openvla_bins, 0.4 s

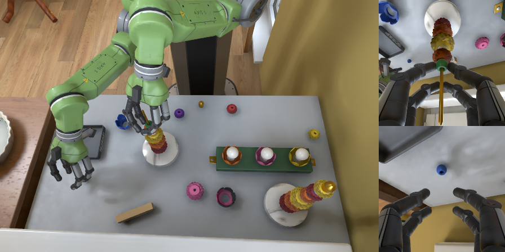R -347 152 699, -22 83 51, 90 38 -23, 38, tips 18 -27 146, 18 27 147, -18 27 147, -18 -27 147. L -111 0 602, -16 75 64, 89 39 -24, 16, tips 18 16 147, 18 -16 146, -18 -7 143, -18 8 143. Base. Camera 753, -5 -43 -90

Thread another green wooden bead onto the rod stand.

128 128 128 128 128 128 77 128 128 128 128 128 128 128 128 128 128 128 128 127 128 127 128 129 130 3 128 130 129 128 124 130 128 128 128 128 128 128 128 128 128
